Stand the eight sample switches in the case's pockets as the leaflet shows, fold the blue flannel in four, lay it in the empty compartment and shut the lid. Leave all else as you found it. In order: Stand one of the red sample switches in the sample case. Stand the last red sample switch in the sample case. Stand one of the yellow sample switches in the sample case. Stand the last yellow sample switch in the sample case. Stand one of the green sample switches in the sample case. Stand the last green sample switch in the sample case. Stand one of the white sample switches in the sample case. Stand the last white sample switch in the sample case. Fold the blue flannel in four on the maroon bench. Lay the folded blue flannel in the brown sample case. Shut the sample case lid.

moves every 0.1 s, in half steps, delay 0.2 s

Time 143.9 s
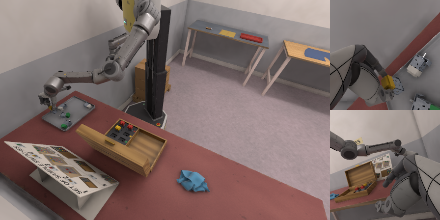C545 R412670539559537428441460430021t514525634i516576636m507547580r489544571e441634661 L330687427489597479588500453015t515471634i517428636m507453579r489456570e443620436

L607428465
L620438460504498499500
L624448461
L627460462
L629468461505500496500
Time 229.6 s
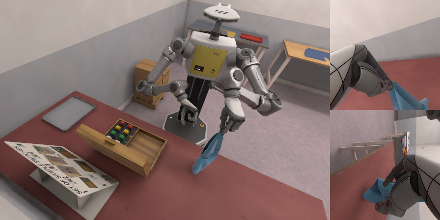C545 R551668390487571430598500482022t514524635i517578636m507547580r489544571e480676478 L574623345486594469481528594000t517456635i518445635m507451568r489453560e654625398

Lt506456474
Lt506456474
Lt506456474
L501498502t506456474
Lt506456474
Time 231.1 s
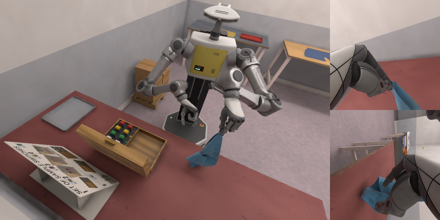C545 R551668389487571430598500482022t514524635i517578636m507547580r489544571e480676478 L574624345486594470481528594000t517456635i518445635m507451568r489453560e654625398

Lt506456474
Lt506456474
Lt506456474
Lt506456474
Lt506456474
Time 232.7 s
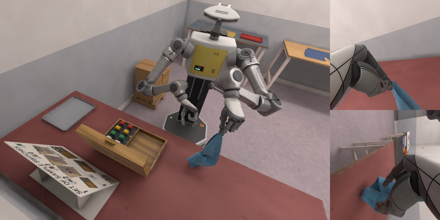C545 R551668389487571430598500482022t514524635i517578636m507547580r489544571e480676478 L574624345486594470481528594000t517456635i518445635m507451568r489453560e654625398

Lt506456474
Lt506456474
Lt506456474
L501498502498506496500t506456474
L502498504494526490500t506456474i510544470
L502496504490546485500t506456474e553488502
L503498503486554482500t506456474
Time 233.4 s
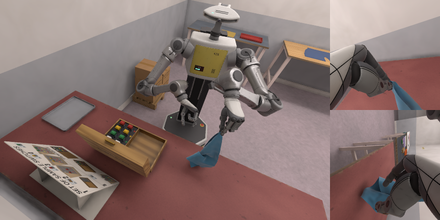C545 R551668389487571430598500482022t514524635i517578636m507547580r489544571e480676478 L574623345486594469485529595000t517456635i518445635m507451568r489453560e656625398

L503496503486556482500t506457474
L502498504486556482500t506457475
L502496504486556482500t506460475
L503498503484556483500t506460476
R500498496505504496500e509504494 L503496501486556482500t506461476
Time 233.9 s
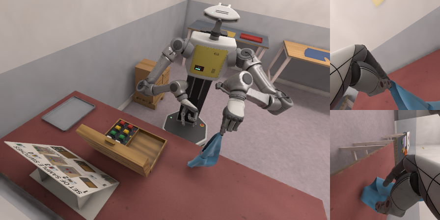C545 R551668390487571430598500482022t514524635i517578636m507547580r489544571e480676478 L574623345487593465535537586000t518452633i518442636m507451568r489453560e671622400

R496498480517514482500 L503496501486556482500t505461476
R490500465528524467500 L501496502486556482500t505462477i511548469
R488502460532528461500 L501498502487558484500t505462477
R488500460534528460500 L502496504486556482500t505462477
R489500461533530459500 L503494503486556482500t505462477
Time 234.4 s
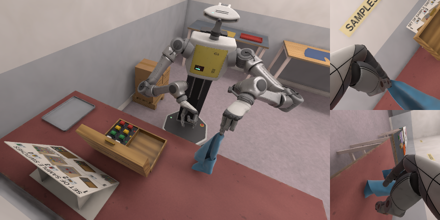C545 R550669385492581443595488470022t514524635i517578636m507547580r489544571e484677475 L574623345485591461577535553000t518451633i517442636m507451568r489453560e682616402

R487500462533530459500 L502494504488554481500t505462477
R486502465532530461500e534506478 L501496502490552480500t505462477
R486502465532528461500 L501496502492548480500t505462477
R486504465534528460500 L501496502492548480500t505462477
R486504465534530460500 L500496504492548480500t505462477
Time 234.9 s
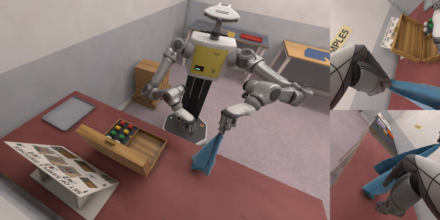C545 R548671375512595470575472440022t514524635i517578636m507547580r489544571e492678469 L574623345482589459597523506000t518451633i517441636m507451568r489453560e684605403

R486504467532530461500 L499496503492546480500t505462477
R486506467532530461500 L499496503492546480500t505462477
R486506467532530461500 L500496504491548478500t505462477
R486506465532530461500 L500496504489548479500t505462477
R486506465532530461500 L499498503489546479500t505462477
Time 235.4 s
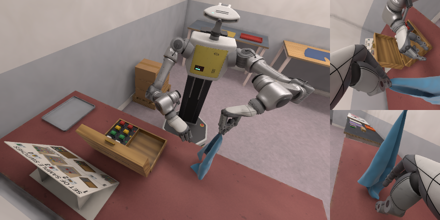C545 R546672366542591493545473415022t514524635i517578636m507547580r489544571e499678464 L574623345481590460593504464000t518451633i517441636m507451568r489453560e675600400

R486508465534530460500 L499498503491546478500t505462477
R486510465532530461500 L499498503491546478500t505462477e438474491
R494510468529528465500 L499496503490546476500t505462477
R514512475523522471500e519498488 L501496502490546476500t505462477
R533514485514514481500e511498495 L502498504491546478500t505462477
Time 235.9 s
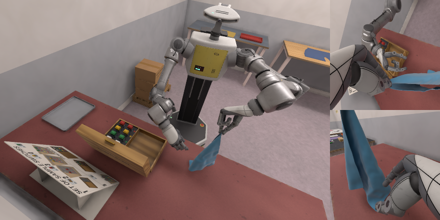C545 R543674357571571504514491401022t514524635i517578636m507547580r489544571e505677460 L574623345480590460569484430000t518451633i517441636m507451568r489453560e662595397

R543514495e510502498 L502500504489546479500t505462477
R542508502502502499500e506502500 L501498502490540480500t505462477
R526502505500502500500e502500499 L501498502495524487500t505462477
Lt505462477
R501500502 Lt505462477
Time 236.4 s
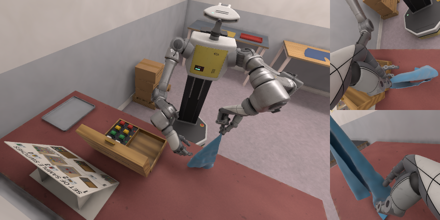C545 R552677354578562504505500400022t514524635i517578636m507547580r489544571e507678460 L574623345480590461533469411000t518451633i517441636m507451568r489453560e650590397

L502498504497498499500t505462477
Lt505462477
Lt505462477
Lt505462477
Lt505462477
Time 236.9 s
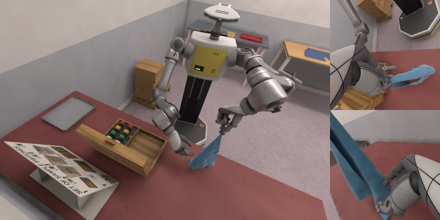C545 R552677354579562504505500400022t514524635i517578636m507547580r489544571e507678461 L574623345482590460532467411000t518451633i517441636m507451568r489453560e650590397

L501498502t505462477
Lt505462477
Lt505462477
Lt505462477
Lt505462477
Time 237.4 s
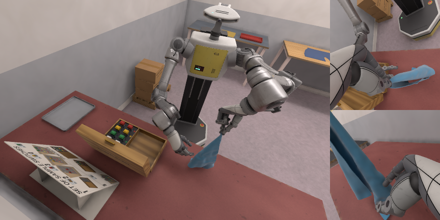C545 R552677354579562504505500400022t514524635i517578636m507547580r489544571e507678461 L574623345482590460532467411000t518451633i517441636m507451568r489453560e650590397

Lt505462477
Lt505462477
Lt505462477
Lt505462477
Lt505462477
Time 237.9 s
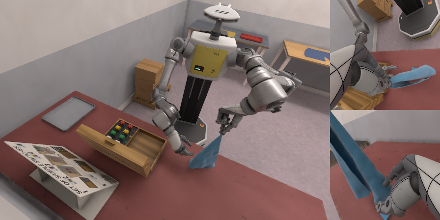C545 R552677354579562504505500400022t514524635i517578636m507547580r489544571e507678461 L574623345482590460532467411000t518451633i517441636m507451568r489453560e650590397

Lt505462477
Lt505462477
Lt505462477
Lt505462477
Lt505462477
Lt505462477
Lt505462477
